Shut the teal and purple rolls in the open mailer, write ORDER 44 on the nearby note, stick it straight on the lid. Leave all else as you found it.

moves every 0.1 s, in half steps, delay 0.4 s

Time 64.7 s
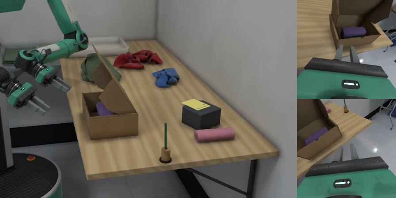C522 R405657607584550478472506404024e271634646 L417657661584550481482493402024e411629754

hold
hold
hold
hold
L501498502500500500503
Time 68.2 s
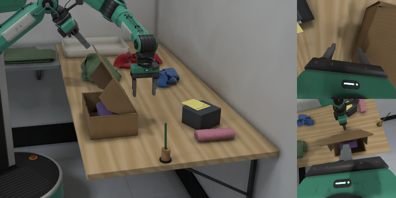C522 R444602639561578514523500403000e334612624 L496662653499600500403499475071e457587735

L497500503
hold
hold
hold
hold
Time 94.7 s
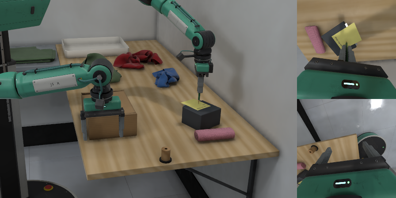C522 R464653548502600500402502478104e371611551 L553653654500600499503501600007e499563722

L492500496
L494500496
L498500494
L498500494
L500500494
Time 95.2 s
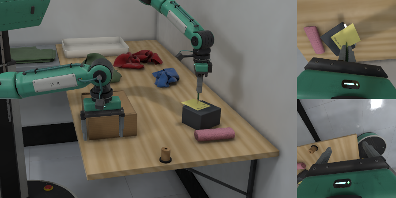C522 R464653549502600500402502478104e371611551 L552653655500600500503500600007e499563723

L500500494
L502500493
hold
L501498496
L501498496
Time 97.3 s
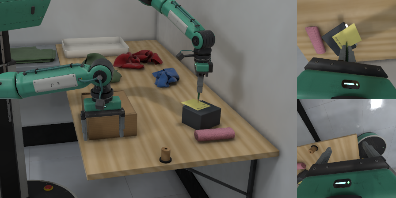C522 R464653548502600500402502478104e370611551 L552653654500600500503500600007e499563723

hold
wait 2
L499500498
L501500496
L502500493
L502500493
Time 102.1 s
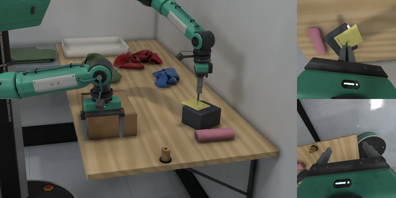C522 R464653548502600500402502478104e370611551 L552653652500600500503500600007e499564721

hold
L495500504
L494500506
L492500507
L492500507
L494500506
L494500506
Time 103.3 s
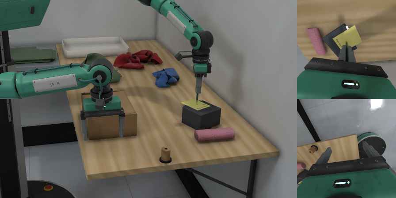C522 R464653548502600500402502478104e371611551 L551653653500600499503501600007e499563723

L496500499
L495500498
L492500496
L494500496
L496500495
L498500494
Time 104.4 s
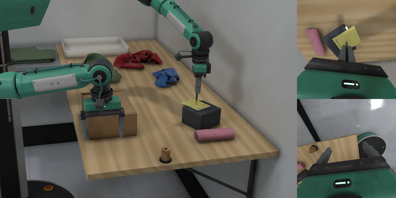C522 R464653549502600500402502478104e371611551 L551653653500600500503500600007e499564722

L501500497
L501500497
L502500499
hold
L503500501
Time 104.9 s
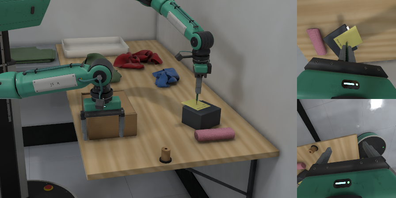C522 R464653548502600500402502478104e371611551 L551653652500600500503500600007e499564721

L503500503
hold
hold
hold
L496494501
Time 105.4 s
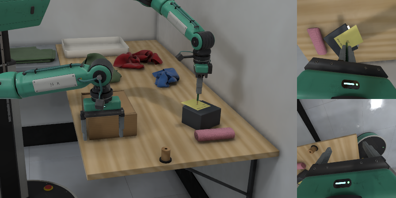C522 R464653548502600500402502478104e371611551 L552653652499600499503501600006e499564721

L496492499
L490492495
L487494492
L487500494
L493504498
hold
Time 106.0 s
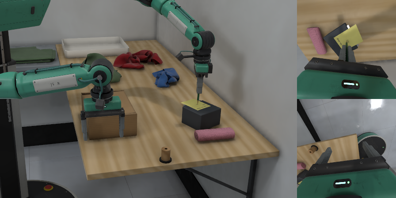C522 R464653549502600500402502478104e371611551 L552653652500600500503500600006e499564721

L498500501
hold
hold
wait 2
L501500502
L503500503
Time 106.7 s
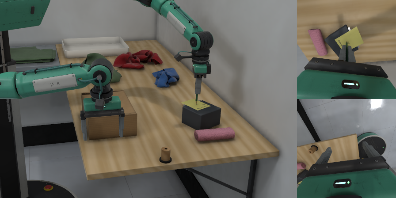C522 R464653548502600500402502478104e371611551 L551653651500600500503501600006e499564721

L504500505
L503500503
L499500503
L496500501
L494500502
L493500504
hold
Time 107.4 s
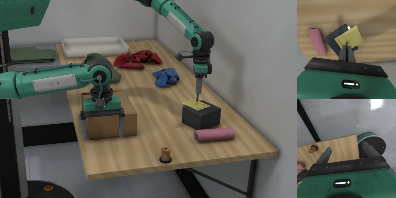C522 R464653548502600500402502478104e371611551 L551653651499600499503501600006e499564721

L494500506
L493500504
hold
hold
L497500499
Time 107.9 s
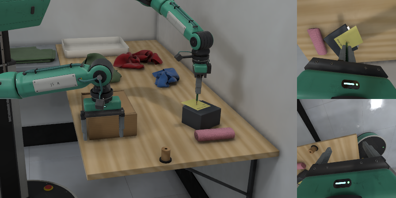C522 R464653548502600500402502478104e371611551 L551653652500600499503501600006e499564722

L495500498
L492500496
L492500496
L492500496
hold
L496498499
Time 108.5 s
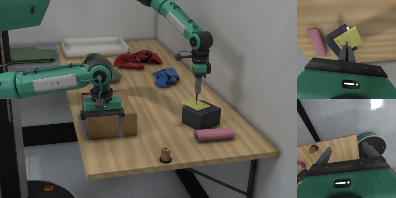C522 R464653549502600500402502478104e371611551 L551653652500600500503500600006e499564722

L498498501
L501500502
L501500504
hold
L501498502
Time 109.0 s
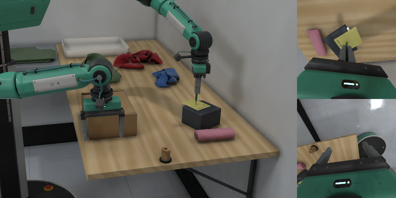C522 R464653548502600500402502478104e371611551 L550653652500600500503500600006e499564722

L499500503
L497500503
L496498506
L494500506
hold
L495498504
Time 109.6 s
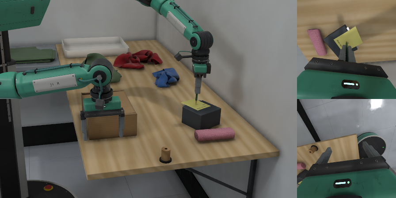C522 R464653548502600500402502478104e371611551 L550653652499600499503501600006e499564722

L495500504
hold
L495500498
L494500496
L492500494
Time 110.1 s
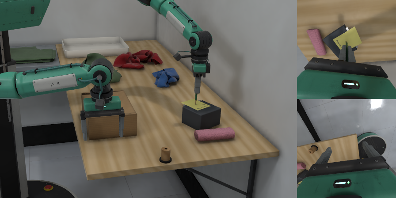C522 R464653548502600500402502478104e371611551 L550653653500600499503501600006e499563723

hold
hold
hold
L497494499500500500500
L497492497
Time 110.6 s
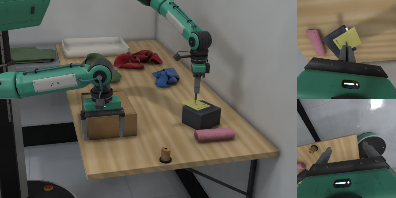C522 R464653549502600500402502478104e371611551 L550653653500600500503500600006e499564723

L497492497
L495496498
L496500499
L496504499
hold
hold
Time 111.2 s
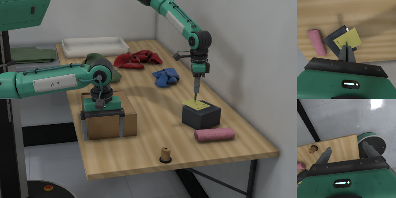C522 R464653548502600500402502478104e370611551 L549653652500600500503500600006e499564723

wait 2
L498502501
L499500498
L501500496
L502500493
L502500495
L502500495
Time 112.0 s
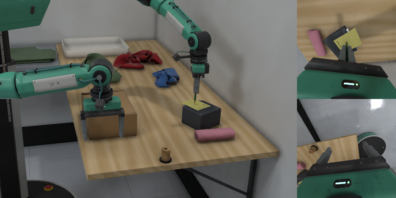C522 R464653548502600500402502478104e371611551 L549653652500600500503500600006e499564722

L501500496
L501500496
L501500496
hold
L499500496
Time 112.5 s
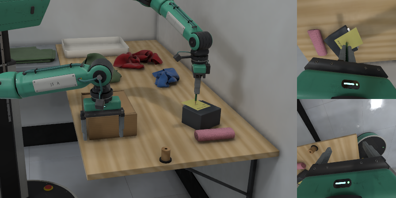C522 R464653548502600500402502478104e371611551 L550653651500600500503500600006e499564721

L497500499
L496500499
L493500498
hold
L493500498
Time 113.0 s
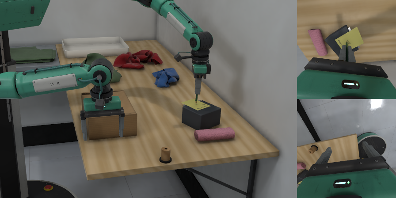C522 R464653549502600500402502478104e371611551 L550653651500600500503500600006e499565721

L491498499
L490500501
L493500504
L494500506
L496500506
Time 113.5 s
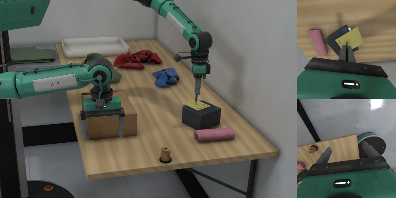C522 R464653548502600500402502478104e371611551 L550653650501600500503500600006e499565721

L498500507
hold
L500500506
L502500506
hold
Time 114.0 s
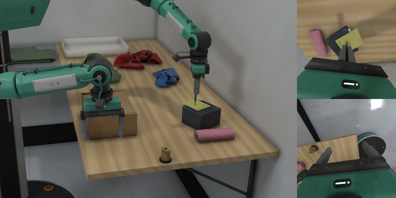C522 R464653548502600500402502478104e370611551 L549653651500600499503501600006e499564722

hold
L498500501
L496500499
L494500500
L492498503
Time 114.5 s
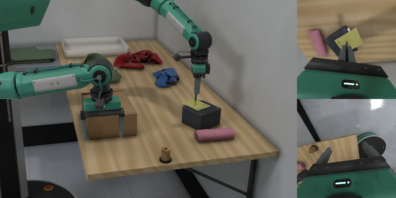C522 R464653548502600500402502478104e371611551 L550653651500600499503501600006e499564722

L489500506
L489500506
hold
hold
hold
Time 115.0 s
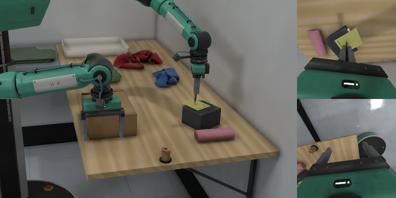C522 R464653549502600500402502478104e371611551 L549653652501600500503500600006e499564723

L498494501
L498492501
L501492508
L501494516
L501496523
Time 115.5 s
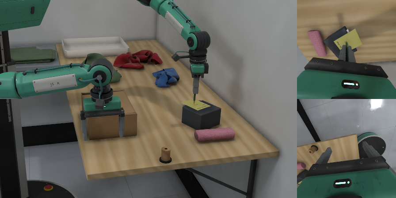C522 R464653548502600500402502478104e371611551 L548653652500600500503500600006e499564723

L501498523
L501502515
L499504504
hold
hold
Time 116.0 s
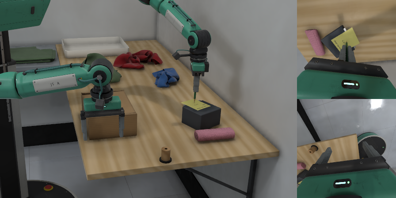C522 R464653549502600500402502478104e370611551 L549653656500600500503500600006e498562725

hold
L496500501
L497500499
L499500498
L501500496
L502500493
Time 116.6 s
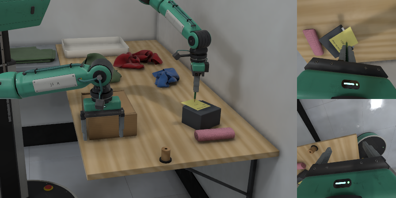C522 R464653548502600500402502478104e370611551 L549653657500600500503500600006e498563725

L502500493
L502500495
L501500496
L501500496
L501500496
